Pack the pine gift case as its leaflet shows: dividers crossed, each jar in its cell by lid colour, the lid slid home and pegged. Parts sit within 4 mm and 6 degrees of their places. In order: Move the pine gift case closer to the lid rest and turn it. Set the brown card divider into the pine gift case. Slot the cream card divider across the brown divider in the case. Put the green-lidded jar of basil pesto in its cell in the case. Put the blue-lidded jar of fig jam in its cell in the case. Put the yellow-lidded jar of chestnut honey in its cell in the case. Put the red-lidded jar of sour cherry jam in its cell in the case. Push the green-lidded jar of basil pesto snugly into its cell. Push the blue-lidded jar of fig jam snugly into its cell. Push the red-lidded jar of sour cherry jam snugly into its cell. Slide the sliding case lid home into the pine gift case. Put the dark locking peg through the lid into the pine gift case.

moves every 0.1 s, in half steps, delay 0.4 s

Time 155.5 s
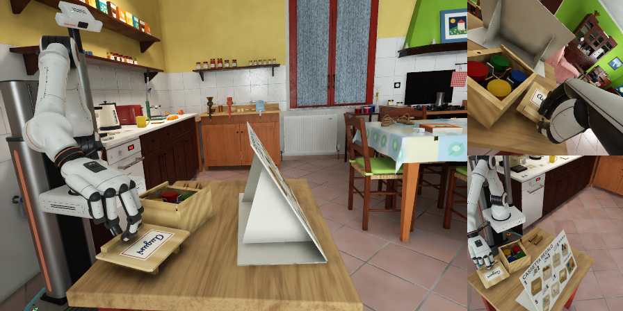C513 R428572399510599494592488463012t521551676i534584677m509584677r486558581l469559573e355459494

R528468554500532500500
R525476549500526500500
R525480546500524500500
R524482542500522500500
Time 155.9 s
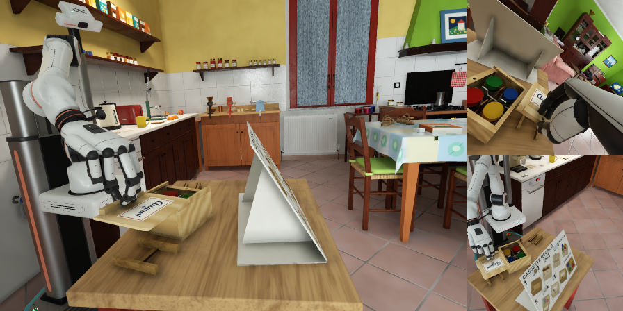C513 R431554405510599493588488454012t521551676i534584677m509584677r486560580l469560572e351456508

R523482543500520500500
R520482540500520500500
R521484542502522499500
R524484542502522499500
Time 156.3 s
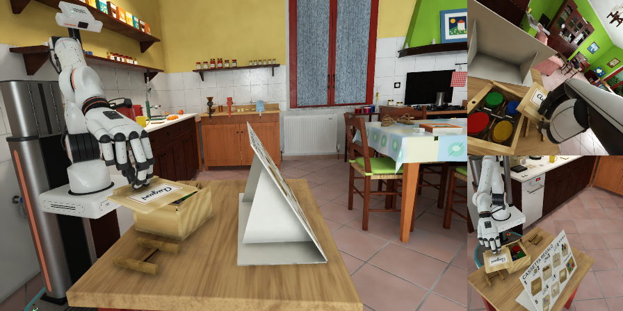C513 R437550415508599491576489436012t521551676i534584677m509584677r486560580l469560572e345455517

R523486540500522500500
R523486540500522500500
R529488551501528502500
R533490560501532502500
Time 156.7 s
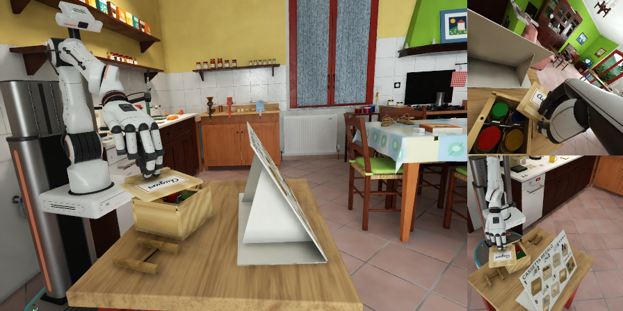C513 R441546424507599491565489425012t521551676i534584677m509584677r486560580l469560572e341456521

R537494565500536500500
R537500569500538500500
R539504571501538502500
R539508568501536502500
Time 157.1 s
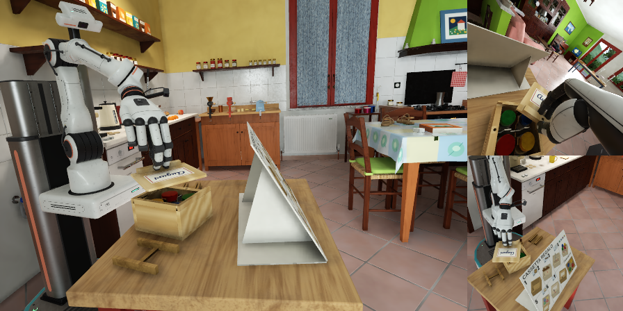C513 R447544435505599490549489414012t521551676i534584677m509584677r486560580l469560572e339456520

R539514568503536500500
R537520569504536502500
R537526569504536502500i497486495m499486494r499501500
R537530569504538502500
